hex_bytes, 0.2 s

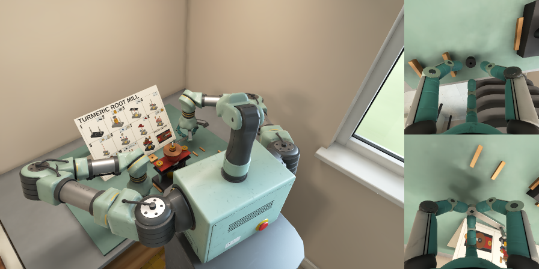R -14 925 1002, 0 100 1, -73 1 -69, 17, tips 0 -16 131, 15 8 131, -14 8 132. L -180 922 615, 0 100 0, 44 0 90, 40, tips 0 28 147, 25 -14 147, -25 -14 147. Base. Camera 986, 4 67 75, 100 -6 0

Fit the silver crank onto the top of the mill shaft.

88C8D45C97EB80C791FB8800800800800800800800800800800800800800800800B61800800800800800800800800800800800800
